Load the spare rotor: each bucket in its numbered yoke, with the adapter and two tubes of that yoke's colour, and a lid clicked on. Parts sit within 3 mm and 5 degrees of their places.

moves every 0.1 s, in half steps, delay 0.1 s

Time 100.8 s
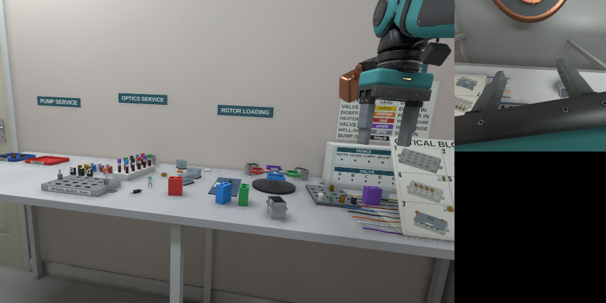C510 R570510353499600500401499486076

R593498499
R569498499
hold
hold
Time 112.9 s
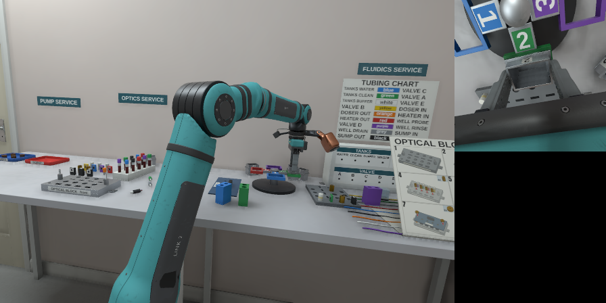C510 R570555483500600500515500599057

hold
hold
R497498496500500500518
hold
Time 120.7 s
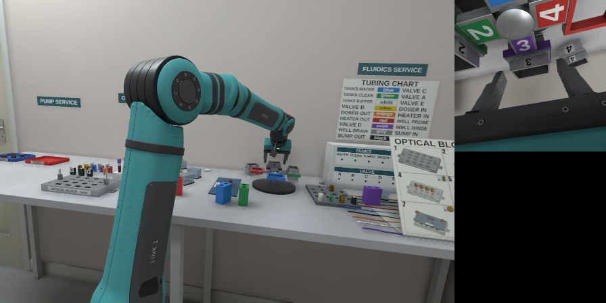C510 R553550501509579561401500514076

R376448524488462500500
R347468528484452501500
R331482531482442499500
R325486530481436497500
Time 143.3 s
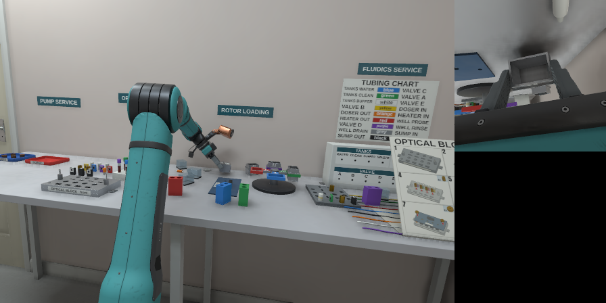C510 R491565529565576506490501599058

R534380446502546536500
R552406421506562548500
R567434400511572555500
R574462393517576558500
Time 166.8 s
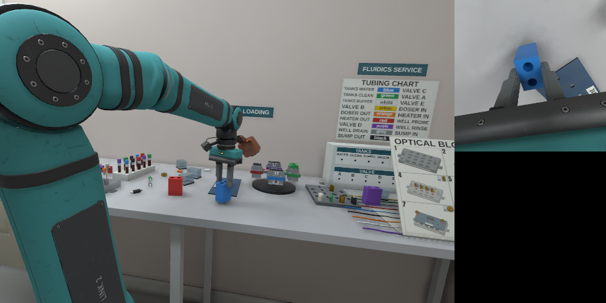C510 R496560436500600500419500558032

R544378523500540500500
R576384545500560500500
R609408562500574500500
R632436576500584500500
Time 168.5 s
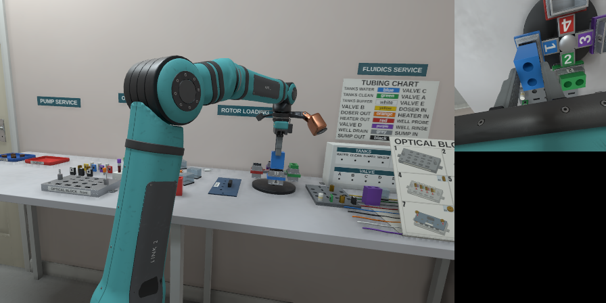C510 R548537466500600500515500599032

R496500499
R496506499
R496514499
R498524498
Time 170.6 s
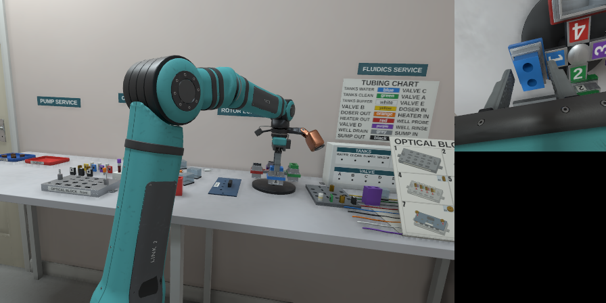C510 R547552467500600500514500599051

R464436490500498500500
R429446485500496500500
R393466478500494500500
R364486473500492500500
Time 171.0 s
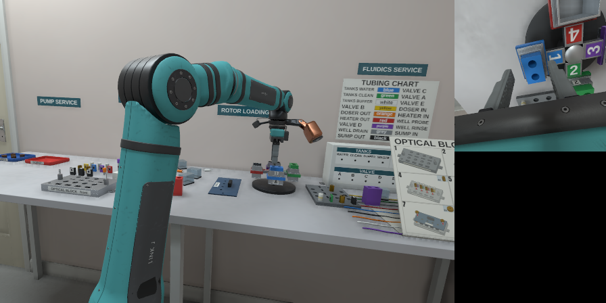C510 R543543466500600500514500599051

R347500470500490500500
R341508468500488500500
R339512469500488500500
R339514469500488500500
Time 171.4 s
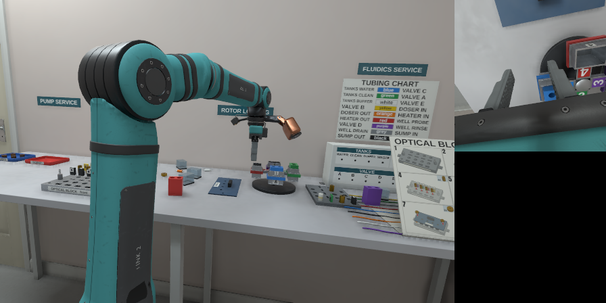C510 R520542462500600500509500600051

R339514469500488502500
R339514469500486502500
R339514469500486502500
R339514467500488502500
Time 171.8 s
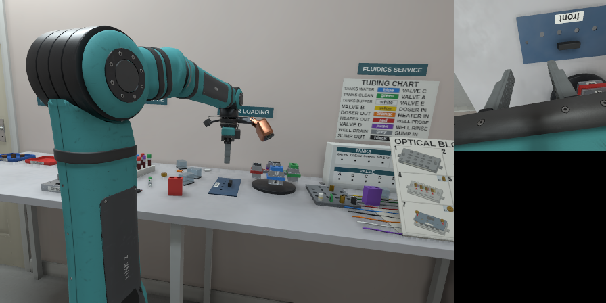C510 R494545457501600500502500600051

R339514467500488502500
R343518468500490502500
R352522471500490502500
R377532475
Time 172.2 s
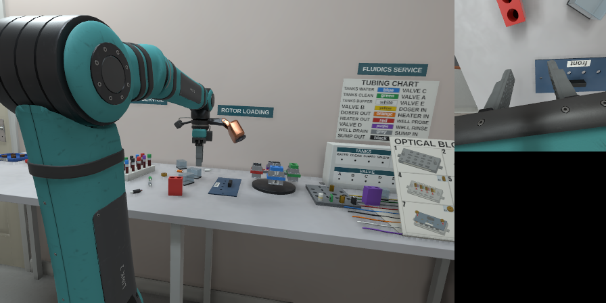C510 R472547453501600500496500600051

R410538482500494502500
R448536490
R475524494
hold
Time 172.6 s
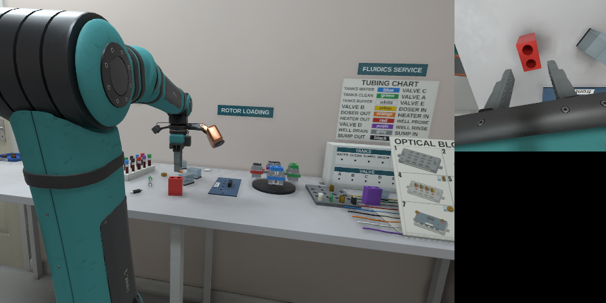C510 R452553449501600500491500600051

hold
hold
hold
R500522500
R500542500
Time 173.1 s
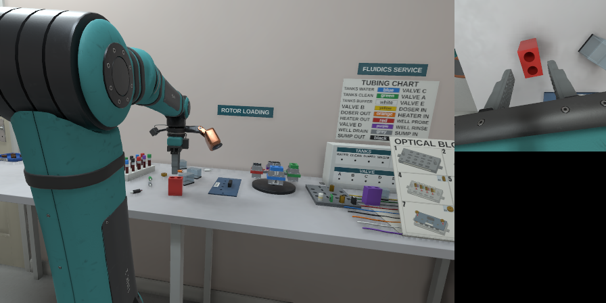C510 R451554449500600500491500600051

R498552500
R500542500
hold
R500510498
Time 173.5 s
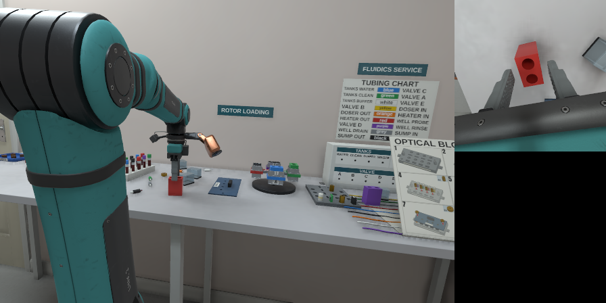C510 R450561449500600500491500600051

hold
hold
hold
R500498498500502500476
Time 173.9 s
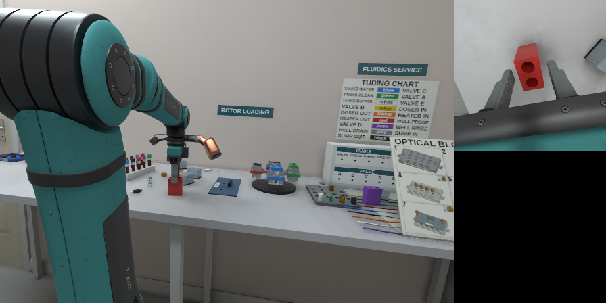C510 R450563449500600500491500600051

hold
hold
hold
R500492498
R500470498
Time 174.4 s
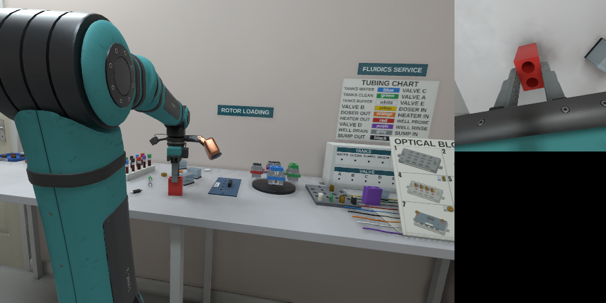C510 R450563449500600500492500600032

R502442500500498500500
R513406504500488500500
R530382513500476500500
R566382530500460500500
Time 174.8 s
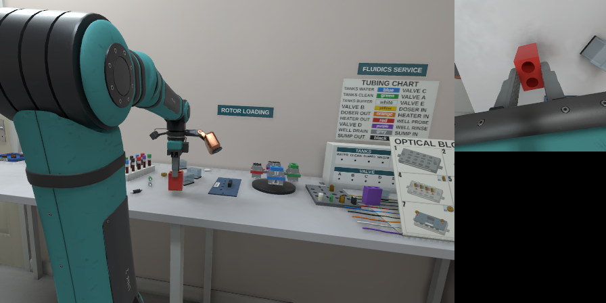C510 R451558449500600500491500600032

R601398547500448500500
R631430562500438500500
R649456570500430500500
R658474574502424500500
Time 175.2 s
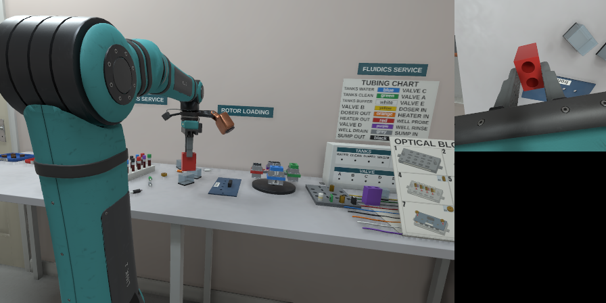C510 R464539456499600500465500594032

R660480574502420498500
R662482576502420498500
R662484576502420498500
R662486576500424498500
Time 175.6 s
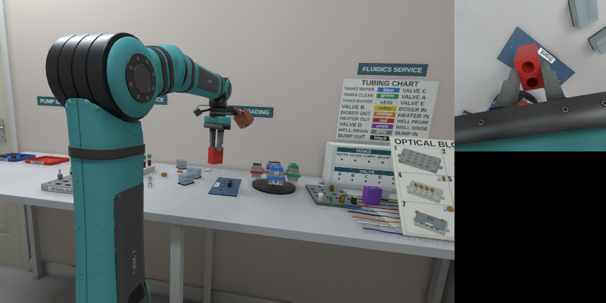C510 R489535468499600500429500570032

R660486576500426500500
R655490573500434500500
R644498568502444500500
R614514553502460498500
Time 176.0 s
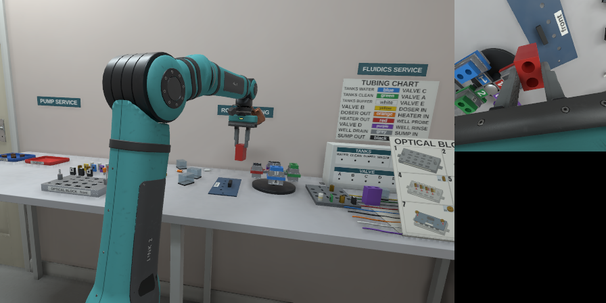C510 R515533481499600499406500535032

R579526536502472498500
R541524518
hold
hold
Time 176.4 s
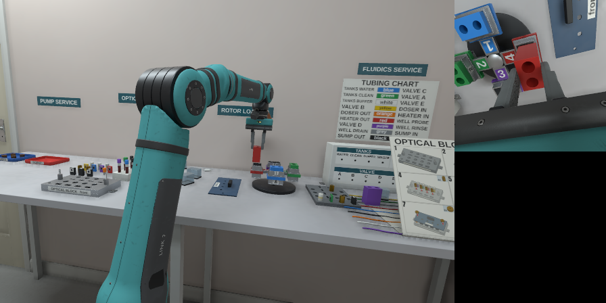C510 R531536488500600500401500516032

hold
hold
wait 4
R497502496
R497508496500498500500
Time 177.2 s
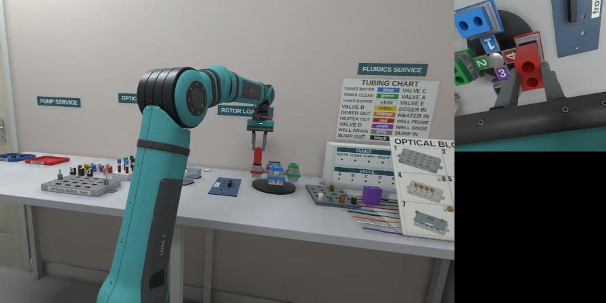C510 R531537488500600500401500516032

R497516496
R498522498
R498532498
R498542498
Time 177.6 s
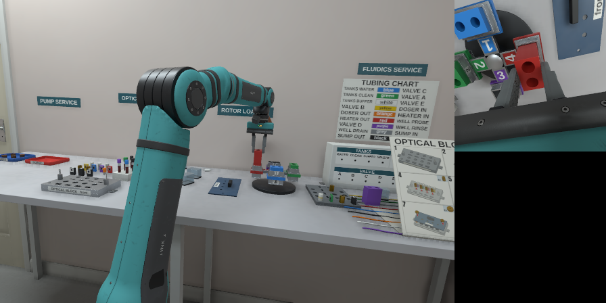C510 R531540488500600500401500515032

R497550496
R497550496
R497544496
R498534498
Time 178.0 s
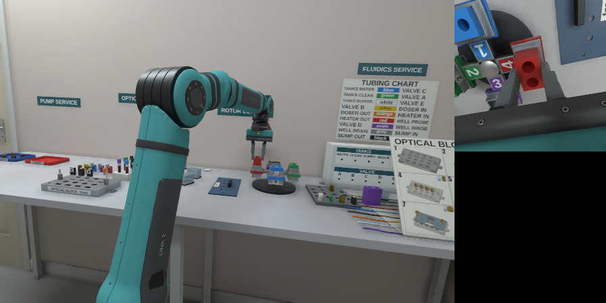C510 R531548488500600500401500515032

hold
R500508498
hold
hold
R498500498500500500520
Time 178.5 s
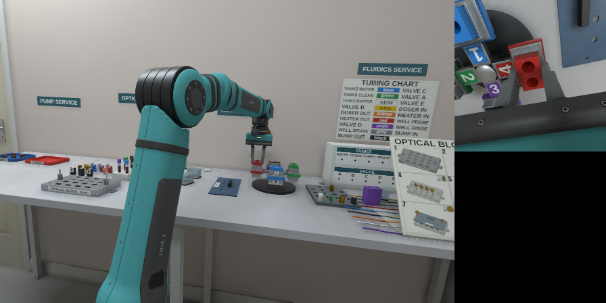C510 R531552488500600500401500515032

hold
hold
hold
R499482496
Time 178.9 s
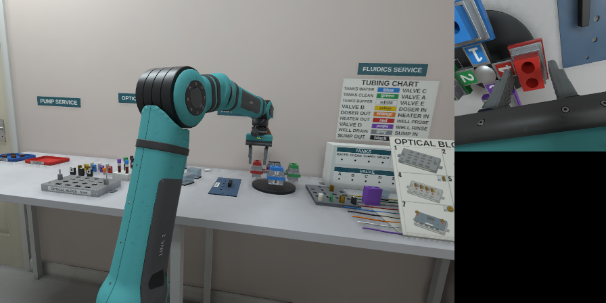C510 R531552488500600500401500515052

R499458496
R515438492500492500500
R540432482500484500500
R578448467500470500500
